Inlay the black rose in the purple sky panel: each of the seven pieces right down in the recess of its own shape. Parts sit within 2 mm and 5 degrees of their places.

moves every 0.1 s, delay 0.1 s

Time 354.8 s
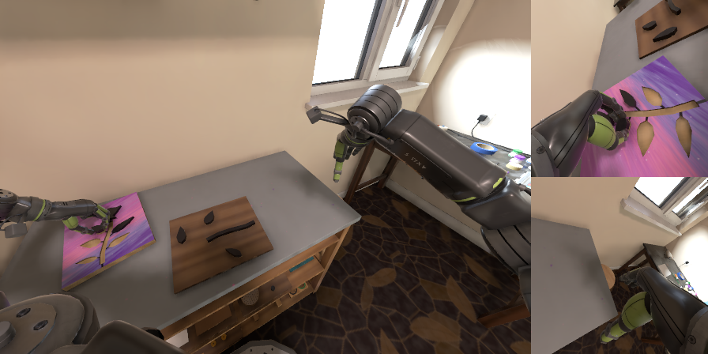C540 R553578355501600499532500595096t515488623i521606624m504606625r487607622l472604602e597558282 L360629335500600501436501423018t515470624i524437625m506436625r490457556l478458551e373551256

L500504499
L500503499
hold
L501498499
hold
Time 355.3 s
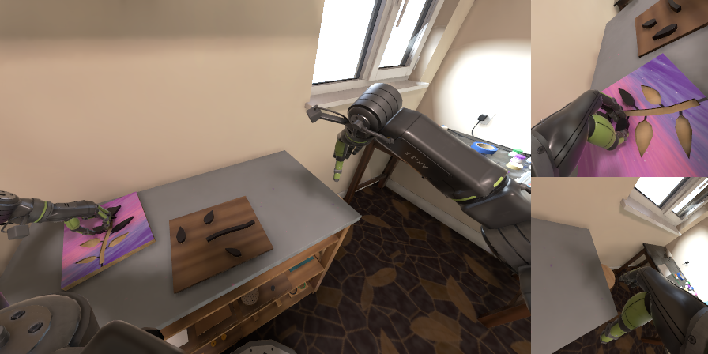C540 R553577355501600499532500595096t515488623i521606624m504606625r487607622l472604602e597558282 L360630335500600502436501423018t515470624i524437625m506436625r490457556l478458551e372552257

hold
hold
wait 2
Lt501492498i499504499m500504498
Lt500499500i500501500m500501500
Lt500502500i500498500m500498500
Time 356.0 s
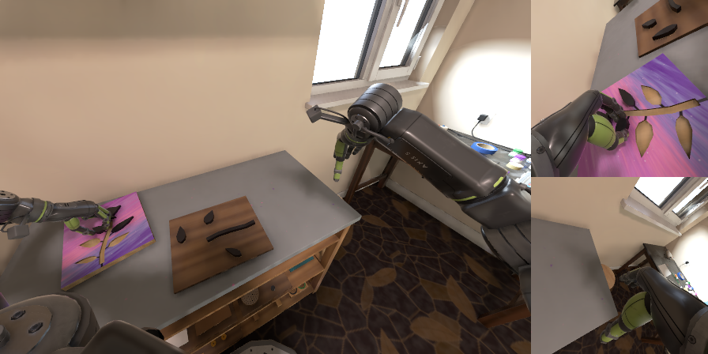C540 R553577354501600499532500595096t515488623i521606624m504606625r487607622l472604602e597558282 L360630335500600502436501423019t515471624i524437625m506436625r490457556l478458551e373552256

Lt500504500i500496500m500496500
Li500496500m500496500
Lr500501501l500500501
Lt500501500i500498500r500502503l500502504
Lm500499500r500501503l500501503
